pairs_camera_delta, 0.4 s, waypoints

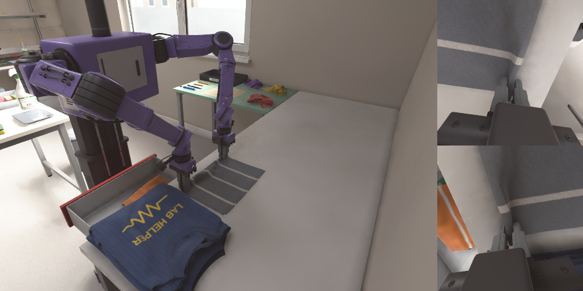R -134 155 948, 0 86 50, 82 29 -50, 13. L 22 45 1137, -1 86 51, -81 -30 50, 13. Base. Camera 1416, 0 -86 -50

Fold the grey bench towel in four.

R: position x=-5 y=+1 z=+5 grip=+14 | L: position x=-5 y=+1 z=+4 grip=+15
